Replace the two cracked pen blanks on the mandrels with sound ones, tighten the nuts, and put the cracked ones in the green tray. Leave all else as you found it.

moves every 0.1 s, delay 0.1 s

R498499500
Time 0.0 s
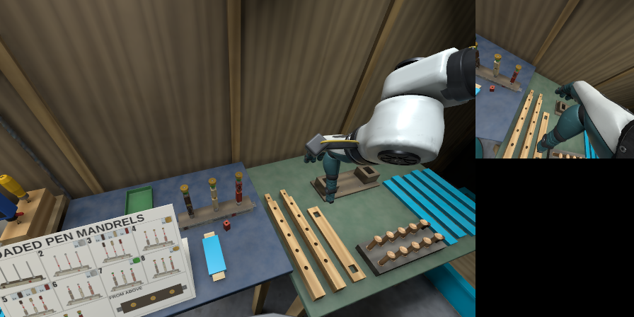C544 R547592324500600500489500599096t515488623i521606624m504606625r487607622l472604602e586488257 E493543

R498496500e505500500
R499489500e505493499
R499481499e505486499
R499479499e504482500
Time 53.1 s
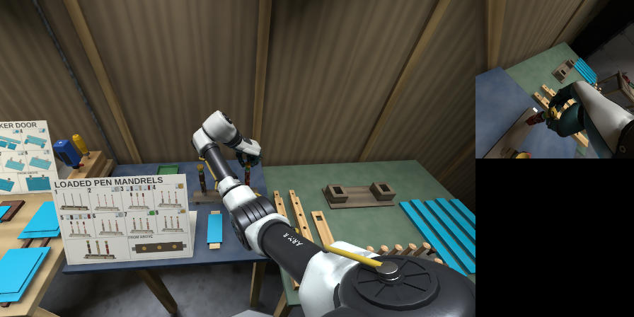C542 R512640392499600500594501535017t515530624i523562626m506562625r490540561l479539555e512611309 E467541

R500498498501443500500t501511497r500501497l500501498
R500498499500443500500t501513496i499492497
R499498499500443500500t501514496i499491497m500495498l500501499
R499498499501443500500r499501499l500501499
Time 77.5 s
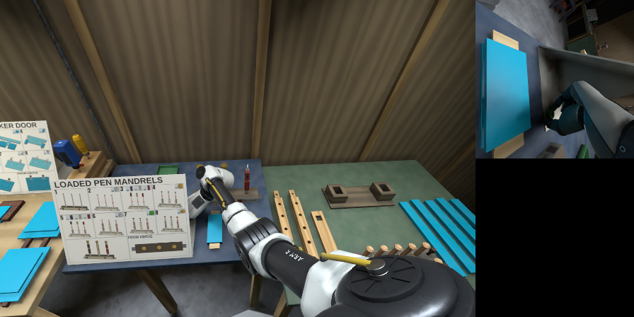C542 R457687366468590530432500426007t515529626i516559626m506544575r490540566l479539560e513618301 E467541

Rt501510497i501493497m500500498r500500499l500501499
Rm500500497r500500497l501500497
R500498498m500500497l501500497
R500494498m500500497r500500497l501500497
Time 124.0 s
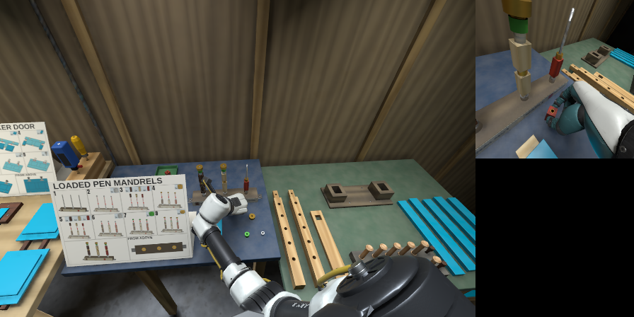C542 R496680374481593533586500551005t515533624i515561626m507544565r490541557l478541552e517635272 E467541

R500462499500486500500m500501498r500501499l500501499
R502456500500482500500
R503455502500480500500
R505457504500479500500t503517495r499502499
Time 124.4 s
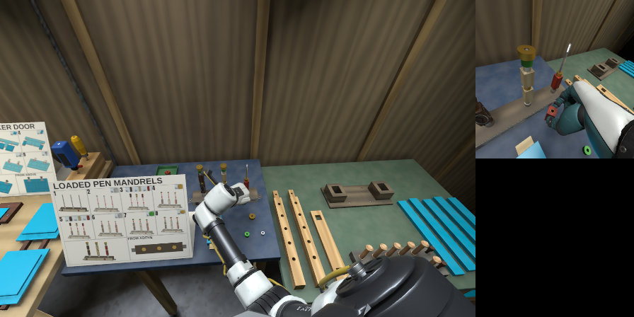C542 R497665374474593527573500568005t515533624i515561626m507545563r490542556l478542551e522636271 E467541

R508459506500479500500
R511461508500479500500
R514463510500480500500
R517464513501480500500
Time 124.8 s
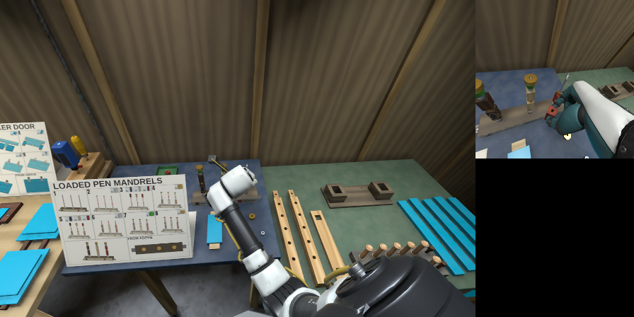C542 R501650377467593519551500586005t515533625i515561626m507545563r490543556l478542551e533635277 E467541

R520466516501480500500
R523468518500479500500
R525469519500479500500
R526469520500479500500
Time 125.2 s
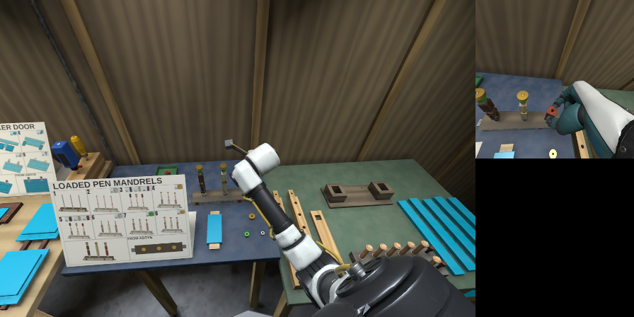C542 R509638384464593510525500597005t516533625i515561626m507545563r490543556l478542551e555627290 E467541

R526469520500480500500
R524471518500481500500
R521474516500483500500
R515481512500488501500
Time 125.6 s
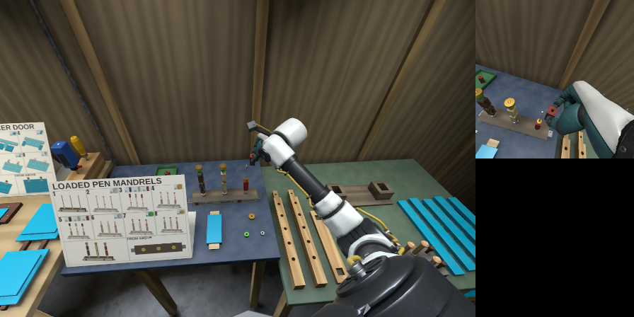C542 R518629390463593501501500600005t516533625i515561626m507545563r490543556l478542551e571615298 E467541

R507489506
hold
hold
hold
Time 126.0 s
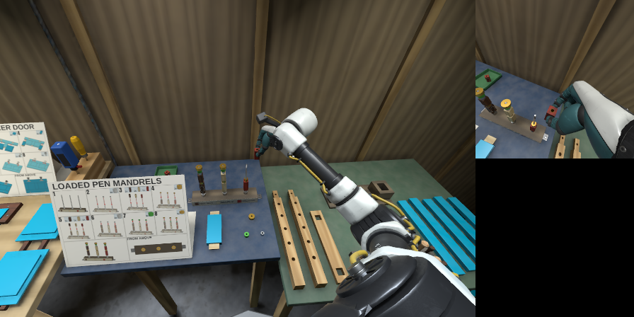C542 R521625392462593498494500600005t516533625i515561626m507545563r490543556l478542551e578607301 E467541

hold
hold
R500499499
R500499499
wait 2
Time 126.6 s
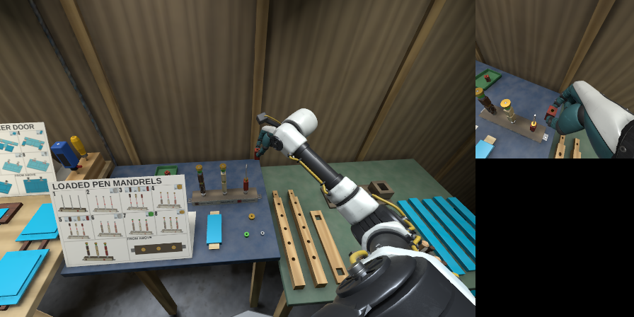C542 R521625392462593498494500600005t516533625i515561626m507545563r490543556l478542551e578607301 E467541

R491497499
R482496498
R475503498
R475511499500499499500
R483516499
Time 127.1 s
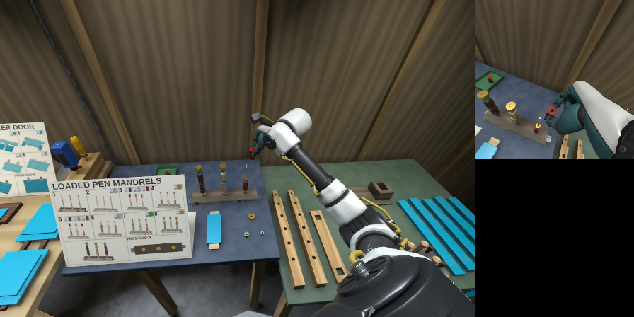C542 R515625392462593498494500600005t516533625i515561626m507545563r490543556l478542551e570611302 E467541

R493513499
R500508499
hold
hold
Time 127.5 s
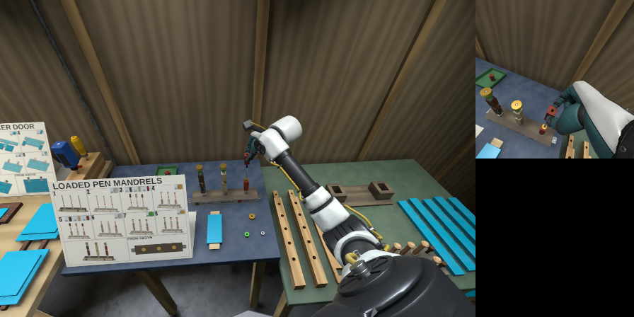C542 R512631392463593497493500600005t516533625i515561626m507545563r490543556l478542551e564616301 E467541

hold
hold
Rt501516494
hold
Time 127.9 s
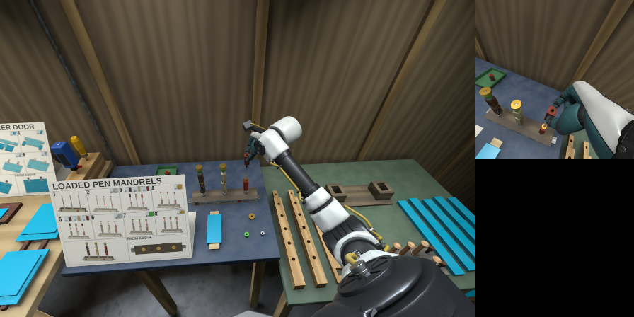C542 R512631392463593497493500600005t516533625i515561626m507545563r490543556l478542551e564616301 E467541

R499497499
hold
hold
hold
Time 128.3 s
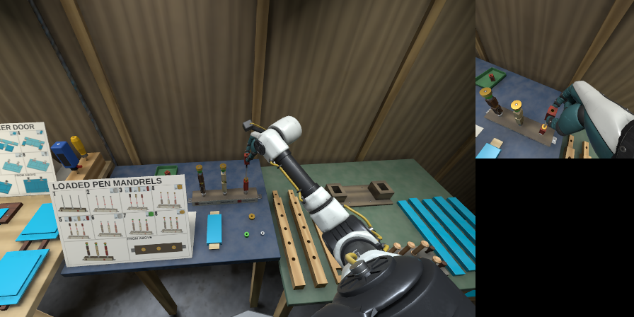C542 R511631392463593497493500600005t515533624i515561626m507545563r490543556l478542551e564616301 E467541

R499501498
R500503497
R500504497
R500502498
R499502499
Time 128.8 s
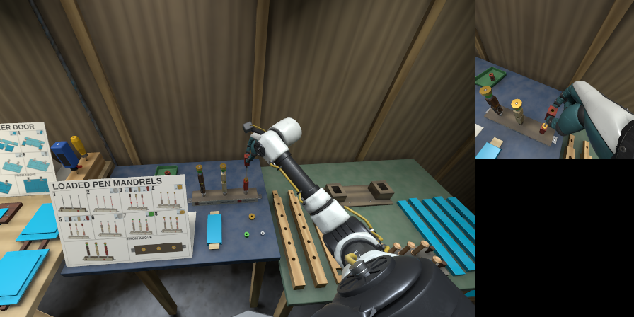C542 R512632392463593497493500600005t515533624i515561626m507545563r490543556l478542551e564617300 E467541

R499501499
hold
hold
R501501499
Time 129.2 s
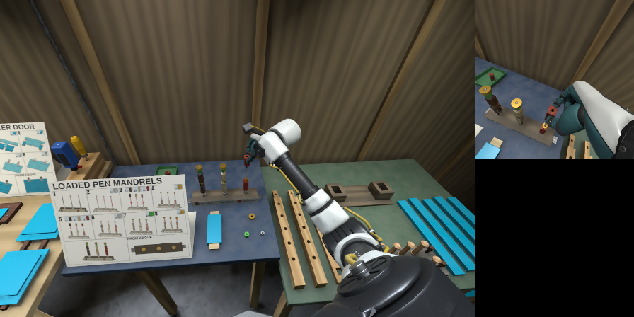C542 R511633392463593498493500600005t515533624i515561626m507545563r490543556l478542551e564617300 E467541

hold
R500501500
hold
R498500500
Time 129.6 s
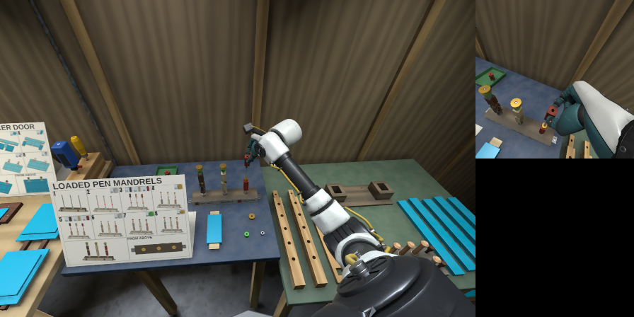C542 R512633392463593498493500600005t515533624i515561626m507545563r490543556l478542551e564617300 E467541

R498500499
R498501498
hold
R499501497
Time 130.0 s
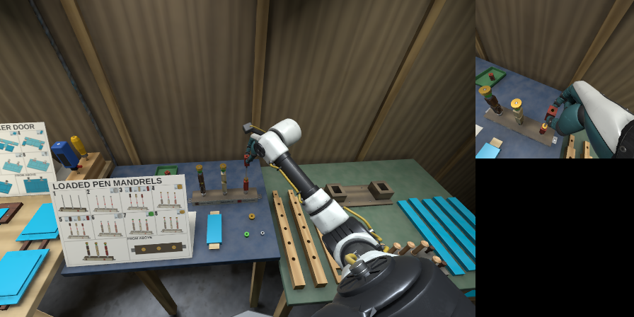C542 R511633392463593498493500600005t515533624i515561626m507545563r490543556l478542551e564617300 E467541

R500501497t502515495i503484494
R501500498
R501500499
R501500500
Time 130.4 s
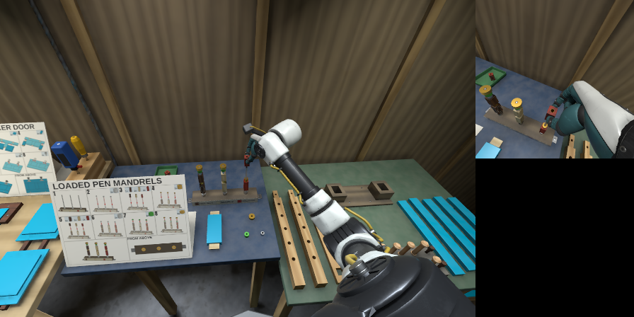C542 R512633392463593498493500600005t515533624i516561625m507545563r490543556l478542551e565617300 E467541

R500500500
hold
R498500499
hold
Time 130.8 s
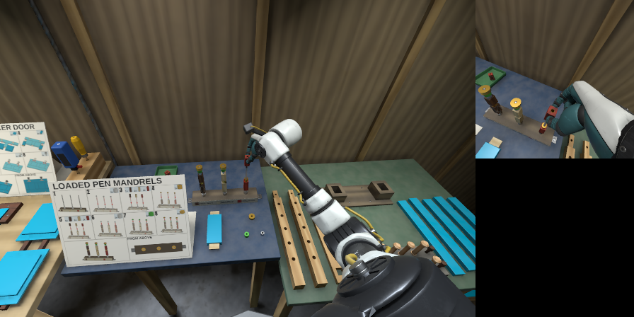C542 R512633392463593498493500600005t515533624i516561625m507545563r490543556l478542551e565617300 E467541

hold
hold
R500500499
R501500500
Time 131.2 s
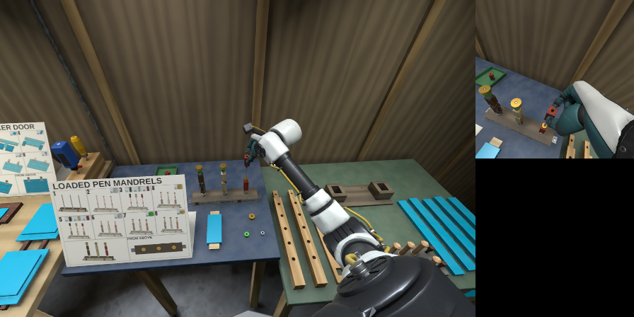C542 R512633392463593498493500600005t515533624i516561625m507545563r490543556l478542551e564617300 E467541

hold
R499500501
R497500500
R497500500
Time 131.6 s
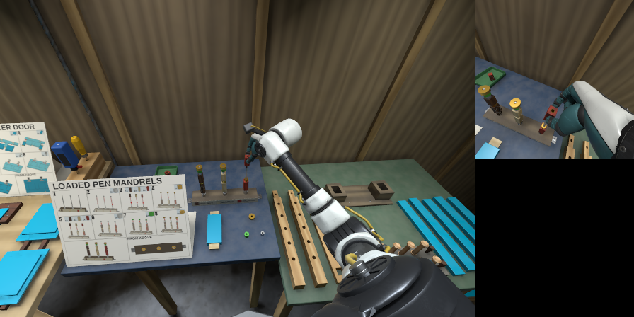C542 R512633393463593498493500600005t516532624i516561625m507545563r490543556l478542551e564616300 E467541

R497499499
R497498498
R498498496
R499498496
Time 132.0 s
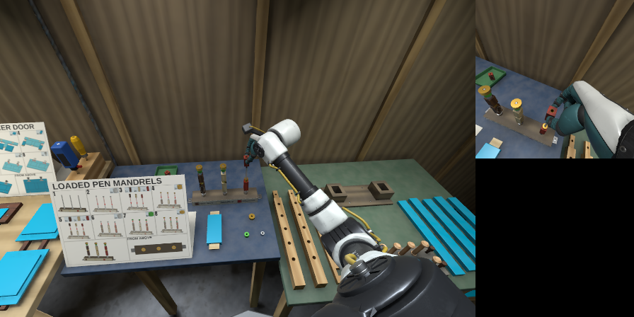C542 R511634392463593497493500600005t515532624i516561625m507545563r490543556l478542551e563617300 E467541

R500498496
R501498497t504516495i502485495
R502498497
hold
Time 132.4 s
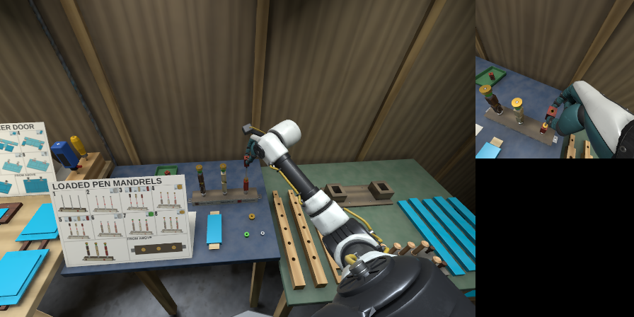C542 R511633392463593498493500600005t515533624i516561625m507545563r490543556l478542551e564617299 E467541

R502498498
R502498499
R501498500
R500498500
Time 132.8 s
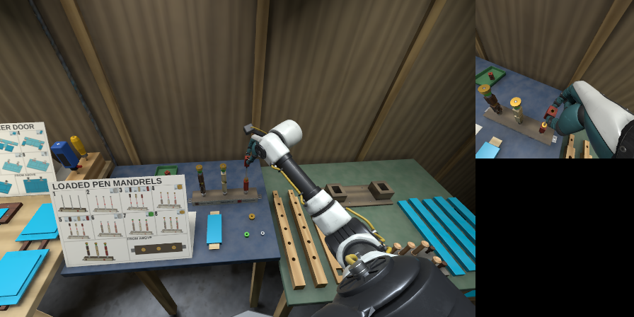C542 R512634392463593498493500600005t516533624i516561625m507545563r490543556l478542551e565617299 E467541

R498498499
hold
R498498498
hold
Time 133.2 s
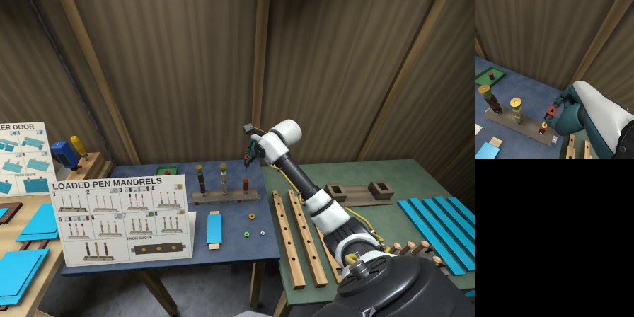C542 R512633392463593498493500600005t517533624i516561625m507545563r490543556l478542551e564617300 E467541

hold
hold
R499502498
R499506498
R499510499
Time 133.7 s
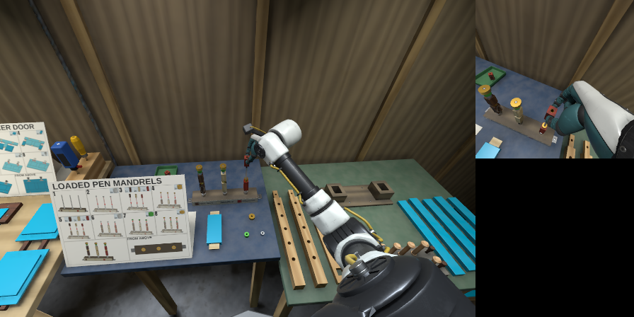C542 R512634392463593498493500600005t517533624i516561625m507545563r490543556l478542551e564617299 E467541

R500509499
R500505498t501515495
hold
hold
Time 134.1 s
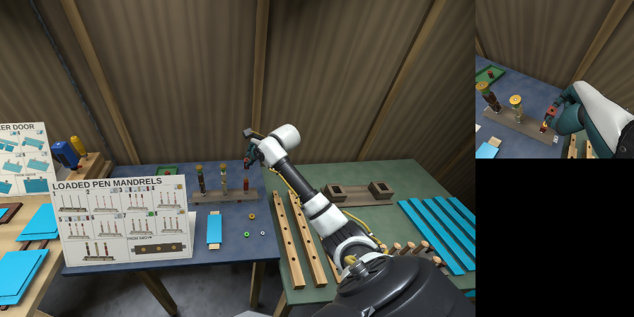C542 R512637392463593498493500600005t517533624i516561625m507545563r490543556l478542551e564618299 E467541

R499500499
hold
hold
R500500500
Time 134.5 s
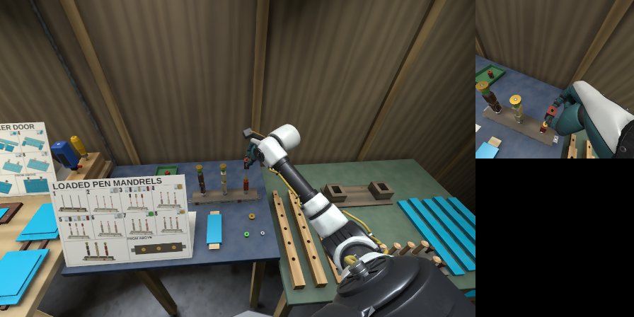C542 R512637392463593498493500600005t516533624i516561625m507545563r490543556l478542551e563618299 E467541

R499500501
R498500500
R497501498
R498501497
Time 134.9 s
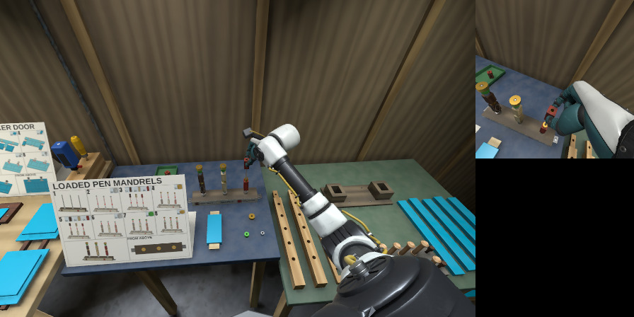C542 R511637393463593498493500600005t516533624i516561625m507545563r490543556l478542551e563618299 E467541

R499501496
R500501496
R501501497
R502501498
